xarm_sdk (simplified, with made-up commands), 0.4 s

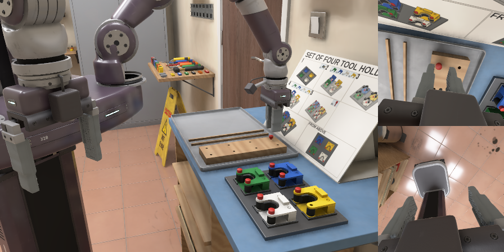R 312 -158 230, 0 0 -100, 0 -100 0, 94. L 361 510 71, 1 0 -100, 76 -65 1, 24. Base. Camera 706 -377 444, -56 74 -37, 81 59 -4
right.set_servo_cartesian([311.5, -157.8, 229.8, 180.0, 0.1, 0.0])
right.set_gripper_position(850)
left.set_servo_cartesian([361.3, 510.4, 71.1, 179.5, -0.1, 49.3])
left.set_gripper_position(221)
base.move(0.0, 0.0, 0.0)

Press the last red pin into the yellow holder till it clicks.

right.set_servo_cartesian([311.9, -158.2, 229.5, 179.9, 0.1, 0.0])
left.set_servo_cartesian([359.8, 513.1, 61.8, 179.9, -0.3, 49.4])
